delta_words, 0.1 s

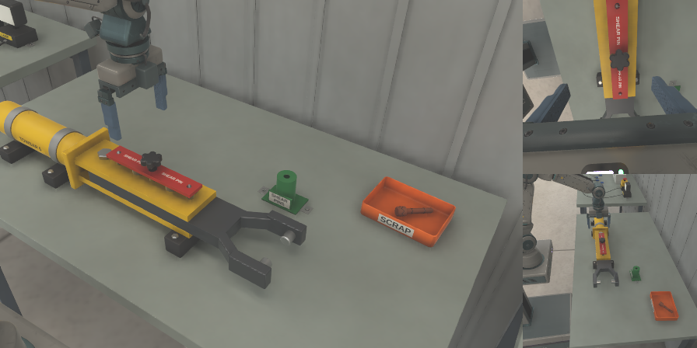R -208 499 776, 0 100 0, 53 0 85, 110. Base. Camera 764, 2 63 78, 100 -3 0

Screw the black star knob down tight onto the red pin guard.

done
